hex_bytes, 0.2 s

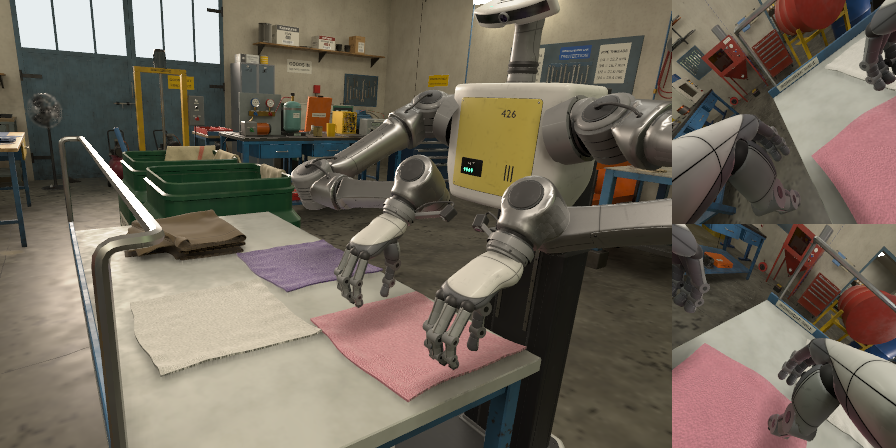R 79 336 752, -1 100 0, -84 -1 -55, 51, tips 13 17 134, 25 84 136, 7 85 135, -11 85 131. L 191 337 579, -2 100 0, 84 2 55, 52, tips 13 -17 134, 25 -85 135, 7 -85 135, -12 -86 131. Base. Camera 1236, 1 26 96, 100 -4 0

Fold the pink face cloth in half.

7F07F07F680080080080C8008008008008008008008008008008008008118107F2800800800811800800800800800800800800800800800800625650803
